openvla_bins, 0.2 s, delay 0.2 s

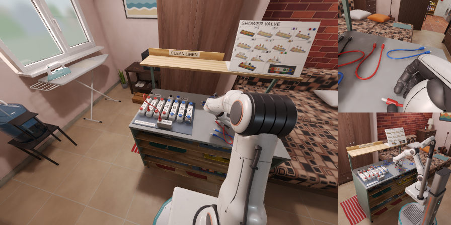R 429 62 883, 15 36 92, 95 21 -24, 14, tips 24 41 155, 25 90 157, 9 62 105, -14 57 93, -30 56 84. Base. Head 14 43. Camera 1541, 0 -73 -69

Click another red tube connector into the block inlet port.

131 130 128 128 127 129 20 128 128 128 128 128 128 128 128 128 128 128 128 128 128 128 128 128 128 128 128
